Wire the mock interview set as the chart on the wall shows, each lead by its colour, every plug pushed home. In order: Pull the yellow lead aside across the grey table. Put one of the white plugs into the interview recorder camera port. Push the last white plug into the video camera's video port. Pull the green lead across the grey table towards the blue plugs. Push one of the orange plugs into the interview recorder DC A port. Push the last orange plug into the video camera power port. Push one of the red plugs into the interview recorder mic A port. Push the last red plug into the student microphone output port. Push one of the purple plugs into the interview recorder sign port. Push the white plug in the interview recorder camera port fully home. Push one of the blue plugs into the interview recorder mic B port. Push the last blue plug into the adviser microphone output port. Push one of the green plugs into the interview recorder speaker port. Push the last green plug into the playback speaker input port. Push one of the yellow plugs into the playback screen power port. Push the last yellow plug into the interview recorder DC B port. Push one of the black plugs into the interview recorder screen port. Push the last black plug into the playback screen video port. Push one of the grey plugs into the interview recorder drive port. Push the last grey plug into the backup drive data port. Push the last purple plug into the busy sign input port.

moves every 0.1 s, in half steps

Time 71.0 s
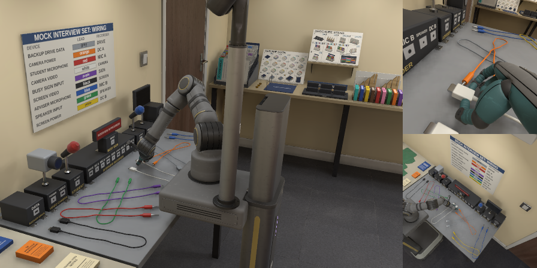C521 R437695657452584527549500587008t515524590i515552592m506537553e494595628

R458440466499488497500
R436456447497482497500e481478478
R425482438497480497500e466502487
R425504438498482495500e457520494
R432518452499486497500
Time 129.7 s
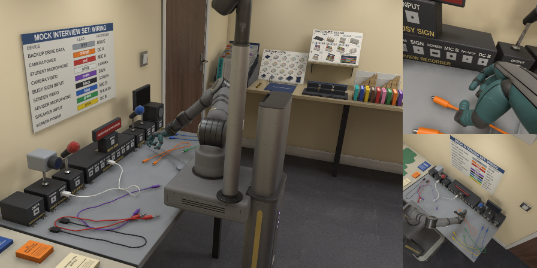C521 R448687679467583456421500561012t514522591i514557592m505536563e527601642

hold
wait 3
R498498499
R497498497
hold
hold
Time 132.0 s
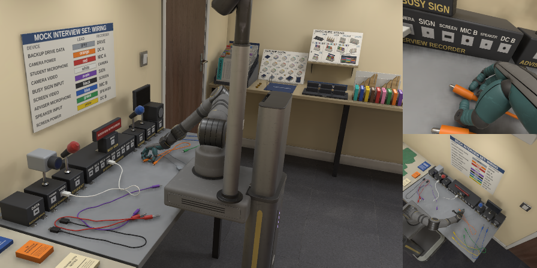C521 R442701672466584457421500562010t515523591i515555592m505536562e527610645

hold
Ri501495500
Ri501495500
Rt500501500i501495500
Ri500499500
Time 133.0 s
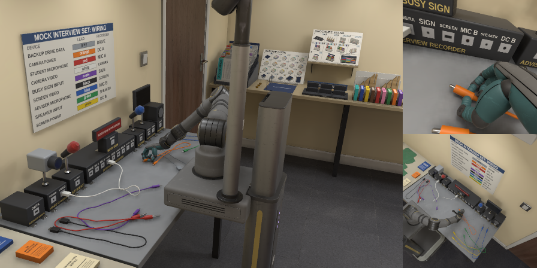C521 R441701672466584457421500562001t515528589i516547590m505537559e527610645

hold
Rm500500497
R498498499
hold
R498496499i501492496m500500498
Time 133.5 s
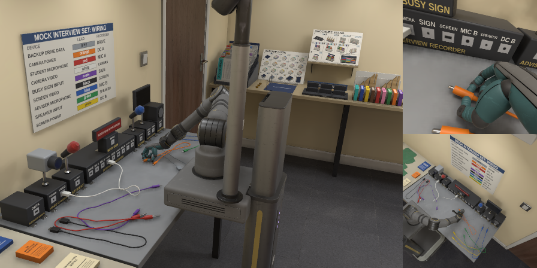C521 R441701671466584457421500562002t515528590i516548592m505537556e527610645

R497480497
R495460491500504500500
R488438479500516500500m500501498
R478428466500530500500
R470430449501542498500t501508496i502492495
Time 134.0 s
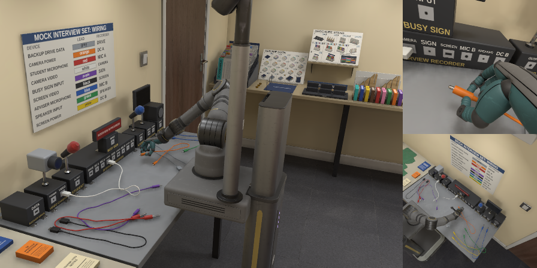C521 R439690667462584462429500571002t515528590i515547592m505538553e529602642

R463440435501552498500t501510495i502490494
R459456425501558498500t501512495i502489493e527506494
R456470419501560498500t502513494i502487492e506532511
R451482414501560498500t502515492i501486490e467546525
R447490408501560498500t503516491i502485489e427544531
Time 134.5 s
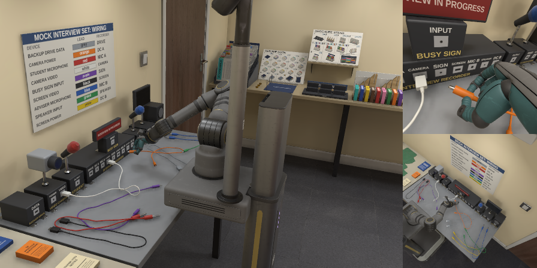C521 R429681650450585482467500594001t514528590i516547591m505538553e531602641

R444498405501562498500e386546530
R444504405501562498500i503485490e356546518
R446510410501560498500e340550500
R449518413502558496500e340556485
R452530421502554496500
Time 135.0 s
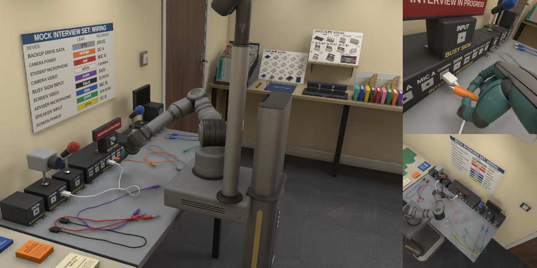C521 R417683631449586507514501599001t515528590i516547591m505538553e502613644

R454540431501546498500
R453544453501534498500
R453540472501522498500
R456530491t502512494i502488493
R462520501500504500500t502513494
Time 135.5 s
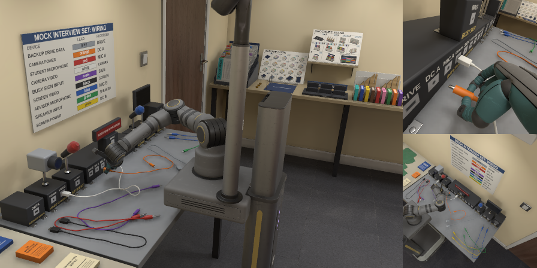C521 R407692623453586518534500594001t515528590i516547591m505538553e479624635

R476510505t502515492i502487491
Rt502511495i502490494
Rt502507497i501493496
hold
hold
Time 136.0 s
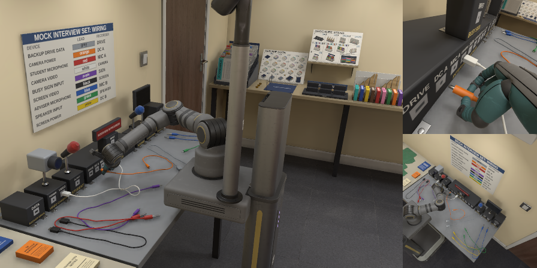C521 R405693623452586518534500594002t515528590i516547591m505538553e477625634

hold
hold
R502500501
hold
hold
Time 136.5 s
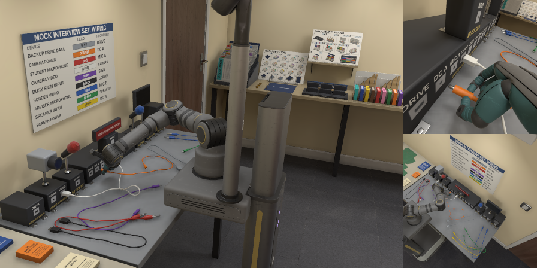C521 R405693623452586518534500594002t515528590i516547591m505538553e477625634

hold
hold
hold
hold
hold
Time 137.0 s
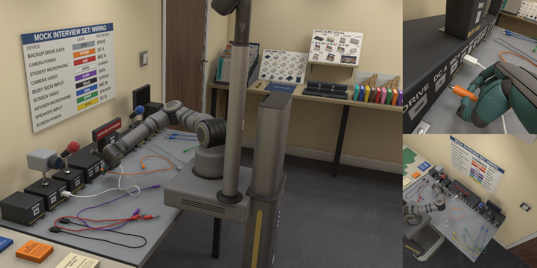C521 R405693623452586518534500594002t515528590i516547591m505538553e477625634

hold
hold
hold
hold
hold
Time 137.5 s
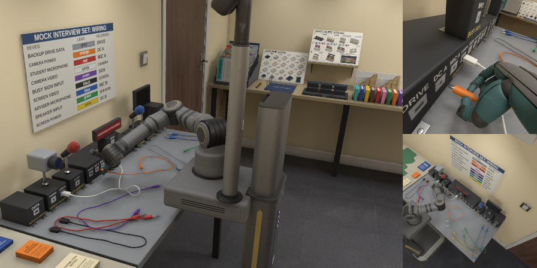C521 R405693623452586518534500594002t515528590i516547591m505538553e477625634

hold
R494500504497502497500
R489500506497502492500
R486502507496504489500
R486502507498504490500
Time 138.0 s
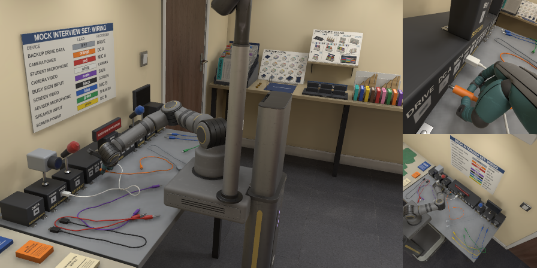C521 R403693624457589517536500593002t515528590i516547591m505538553e476625633

R488500508
R489500506
R491500505
R492500503
hold
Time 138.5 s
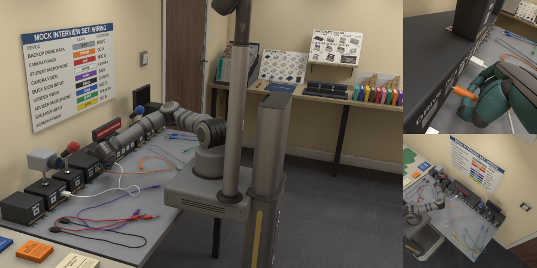C521 R401693625458589517537499593002t515528590i516547591m505538553e474625632

R497498503t501509496i501492496
Rt502511494i502490494
Rt502513494i502488493
R497500501t503514493i503487492
Rt503516491i503485490
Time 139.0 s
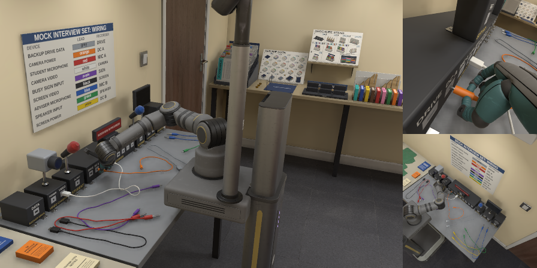C521 R401693625458589517537500593001t515529590i516547591m505538553e474625632

R496500500
R493500501t503517491i503484490
hold
hold
R493498501
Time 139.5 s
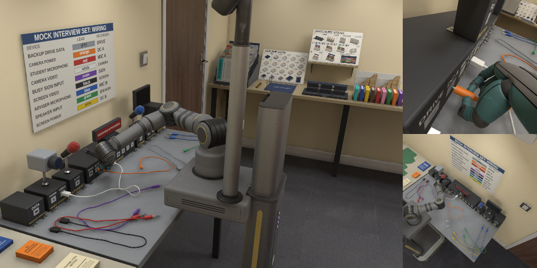C521 R400693625458589517537499593001t514529590i516547591m505538553e474625632

R490498502
R488498503
R486500502
R483500503
R483500503
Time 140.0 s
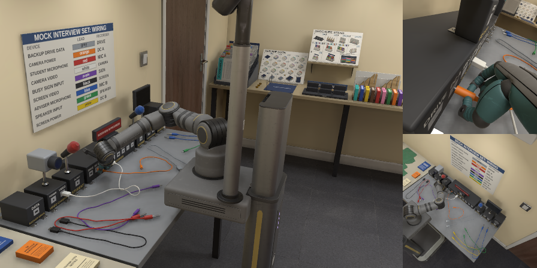C521 R399693625458589517537499593001t513529589i516547591m505538553e473626631

R483500503
R483500503
R483500503
R481500503
Rt504516491i504483489
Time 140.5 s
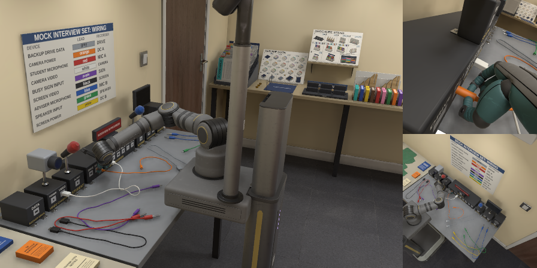C521 R398693626458589517537499593001t513530589i516548591m505538553e473626630

Re495510496
hold
hold
hold
R491502500
R498502499
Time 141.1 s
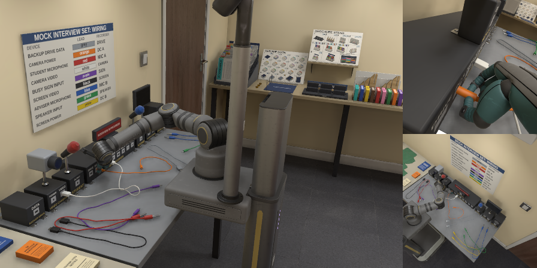C521 R398693626458589517537499593000t512530589i515548591m505538553e473627630

R503500497
R507500494
hold
hold
R503500497
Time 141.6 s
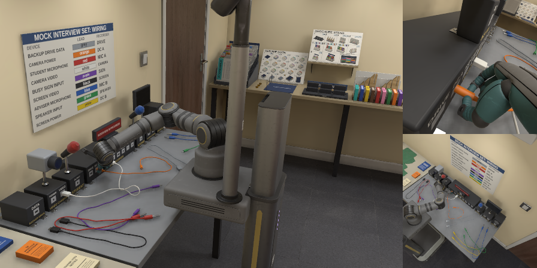C521 R399693625458589517537499593001t515529589i515548591m505538553e473626631

hold
hold
R500498500
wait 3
Rt501516490
hold
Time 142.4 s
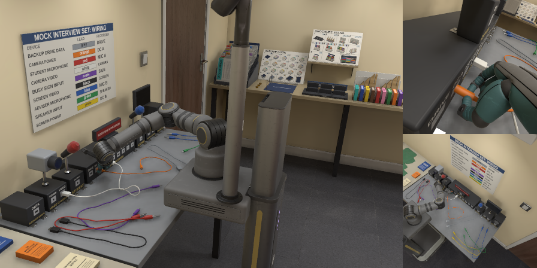C521 R399693625458589517537499593001t515529589i515547592m505538553e473626631

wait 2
Rt502515491i504483489
Rt501508496i502491495
R503500497t500499500i500499500
Ri500501500
Rt500499500i500501500
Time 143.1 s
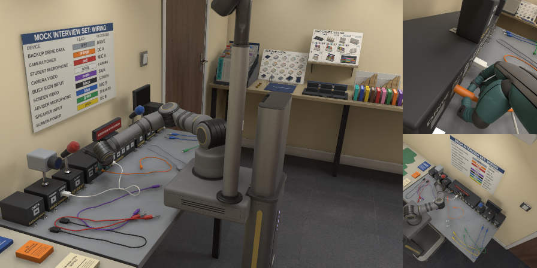C521 R399693625458589517537499593004t514527590i515550593m505538553e473626631

Rt500498499i500501499
Rt499497500i499502499
Rt499494501i498507499m500499504
Rt500496501i499507499m500498506
Ri499504500m500499507
Rt501500500i500501500m500500505
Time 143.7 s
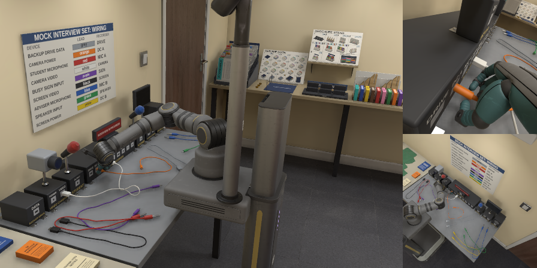C521 R399693625458589517536499593012t514522590i514557591m505536558e473626631

Ri500499500m500501504
hold
R502498501
hold
R504486500
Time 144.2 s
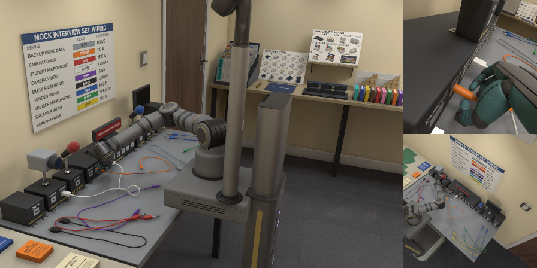C521 R399693625458589517536499593011t514523590i514556591m505537562e474626631

R510468498
R523450493
R539436487
R561434481e533448519
R578436474e539424515
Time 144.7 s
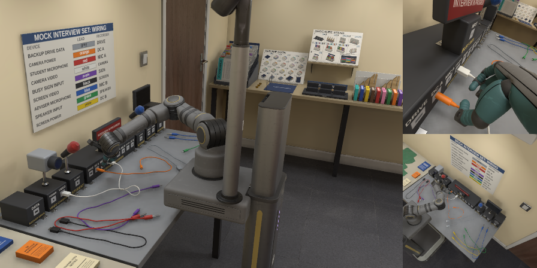C521 R407681622458589517536500593011t515523590i514556591m505537562e478619634

R584446470e538408504
R580454473e535410496
R570462477499502497500e532426492
R558468482e528438491
R541478488e520454489
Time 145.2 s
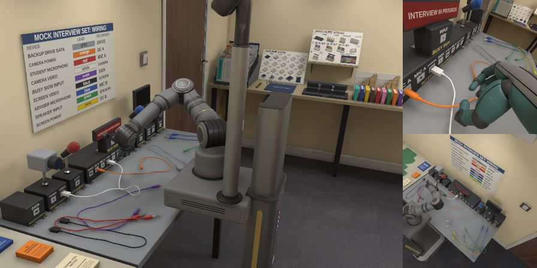C521 R424671616458589517537500593011t515523590i514556591m505537562e486601634

hold
hold
hold
hold
B496497500
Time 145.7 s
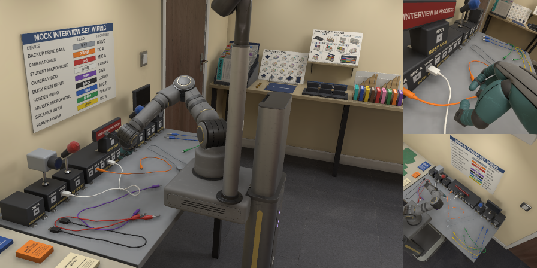C521 R425671616459589517537500593011t515523590i514556591m505537562e487598633

B487488501
B475476502
B466468503
B462465504
B464467503
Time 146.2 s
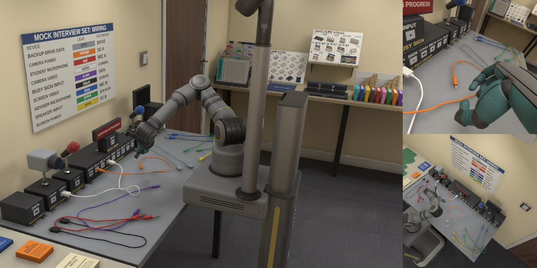C521 R444671623458589516536500593011t515523590i514556591m505537562e503598640

B472474502
B484485501
hold
hold
hold
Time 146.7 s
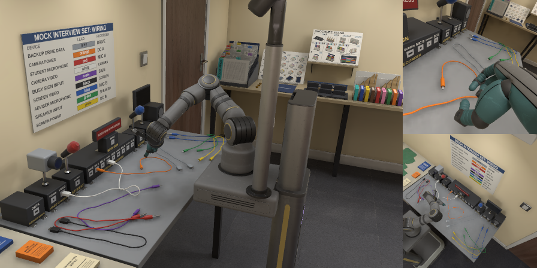C521 R450671625458589516536500593011t515523590i514556591m505537562e512598644

hold
R501500503500498500500t500499500i500501500
R497502507500490500500
R494504513500480500500
R493506521499468502500
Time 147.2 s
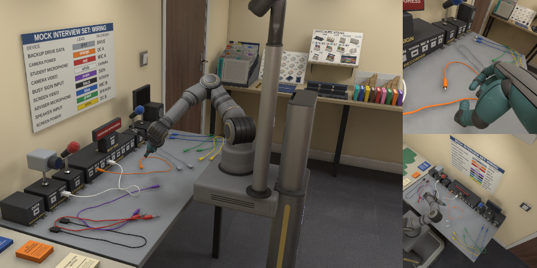C521 R450671627457589513528499596013t514522590i514557591m505537562e514597644

R493508525501456503500
R490510531500446504500e573488524
R487510534498438504500e583492524
R486510535498436504500e590496523
R485510537498434504500e589498516
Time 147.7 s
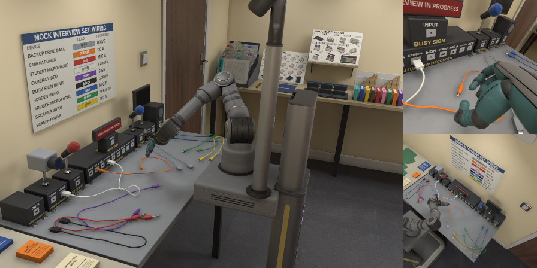C521 R447674633454588493485500599013t514522590i514557591m505537562e529595649

R486512540498434504500e585500512
R486512542498432504500e574502507
R483512543498432504500e557502504
R482514545498432504500
R481516546497434503500
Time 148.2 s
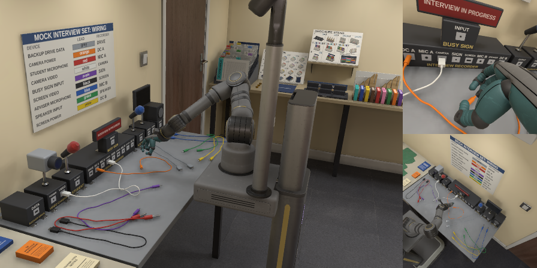C521 R444676640461588471441500581013t514522590i514557591m505537562e544595650

R480518548497434503500
R480516550496434505500
R477512551496434505500
R478508549497434503500
R478508545497434501500
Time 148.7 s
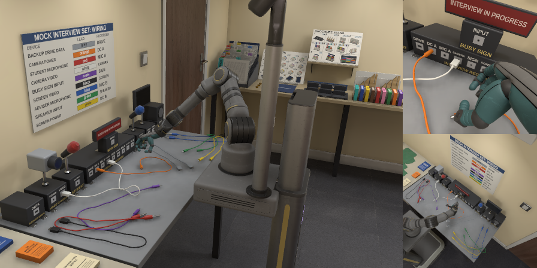C521 R440680652481586452407500536013t514522590i514557591m505537562e529589645

R482512540496434500500
R485514539496436500500
R486514535496442500500
R485512533498448499500
R488512527498454499500
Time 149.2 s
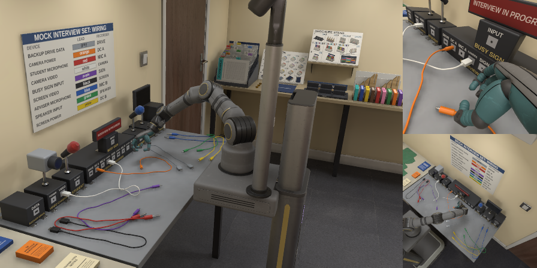C521 R437683660506584447401500490013t514522590i514557591m505537562e515605648

R489514524498462499500
R491520520498476499500
R493524516500486500500
R496518509
hold
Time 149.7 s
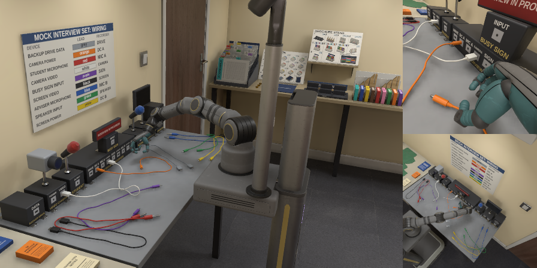C521 R436688664515584447403501474013t514522590i514557591m505537562e506622647

hold
hold
R503506484
R509514465
R512530453
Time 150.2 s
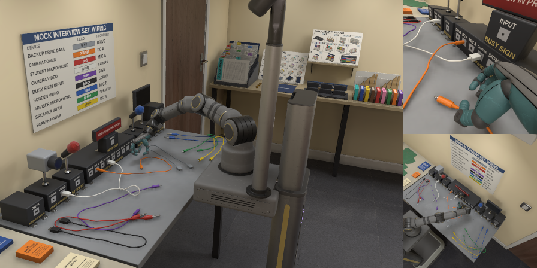C521 R436689660514584448403500474013t514522590i514557591m505537562e507619647

R513542456500502500500
R509550467
R506548481
R504540491
R502532496
